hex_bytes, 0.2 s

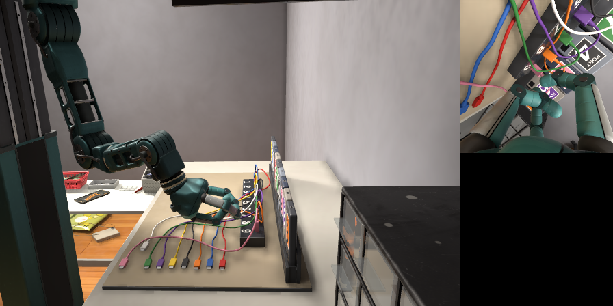R 7 366 745, 89 45 -3, 45 -88 11, 23, tips 0 29 104, 13 8 138, -13 8 139. Base. Camera 436, -1 27 96, 100 3 0

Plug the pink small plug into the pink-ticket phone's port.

7FB80F74685C85A640DD68007F48007F17F7808800800800800800800
